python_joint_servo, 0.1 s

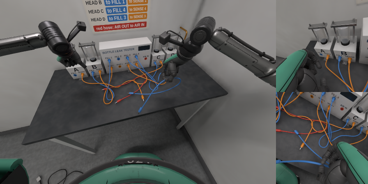R joints 70 51 -57 116 76 -92 52, 423 -129 1036, -40 9 -91, 91 18 -38, 0, tips 18 38 106, 19 53 108, 6 45 62, -10 44 55, -22 42 50. L joints 107 65 -103 114 54 -83 112, 531 298 1048, 22 -15 -96, -58 -82 0, 14, tips 17 -27 106, 17 -67 107, 7 -44 74, -10 -40 66, -21 -39 60. Torso joints 300. Base. Head 0 47. Camera 109 0 1350, 63 0 -78, 0 -100 0
right.servo_j([1.219, 0.893, -1.002, 2.022, 1.322, -1.611, 0.899])
right.gripper.move(0.000)
right.move_thumb(0.018, 0.038, 0.106)
right.move_index(0.019, 0.053, 0.108)
right.move_middle(0.006, 0.045, 0.062)
right.move_ring(-0.010, 0.044, 0.055)
right.move_little(-0.022, 0.042, 0.050)
left.servo_j([1.861, 1.142, -1.793, 1.993, 0.949, -1.455, 1.948])
left.gripper.move(0.014)
left.move_thumb(0.017, -0.027, 0.106)
left.move_index(0.017, -0.067, 0.107)
left.move_middle(0.007, -0.044, 0.074)
left.move_ring(-0.010, -0.040, 0.066)
left.move_little(-0.021, -0.039, 0.060)
torso.move(0.300)
base.move(0.000, 0.000, 0.000)
head.move(0.001, 0.821)

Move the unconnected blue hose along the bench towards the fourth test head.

right.servo_j([1.153, 1.015, -0.959, 1.982, 1.355, -1.522, 0.758])
right.move_thumb(0.021, 0.061, 0.090)
right.move_index(0.024, 0.031, 0.091)
right.move_ring(-0.010, 0.043, 0.056)
right.move_little(-0.021, 0.041, 0.051)
left.move_middle(0.007, -0.044, 0.075)
left.move_ring(-0.010, -0.041, 0.066)
left.move_little(-0.022, -0.039, 0.059)
